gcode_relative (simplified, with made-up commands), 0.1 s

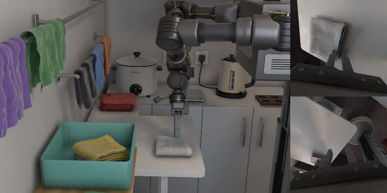R 360 -159 131, 0 31 -95, -77 -61 -19, 40. L 392 87 38, 0 41 -91, 0 -91 -41, 20. Base. Camera 497 1540 645, 2 -95 -30, -100 -2 1

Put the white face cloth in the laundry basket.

T2 G91 G1 X-2.6 Y-0.7 Z5.4 A-1.8 B0.1 C0.0 S36.9
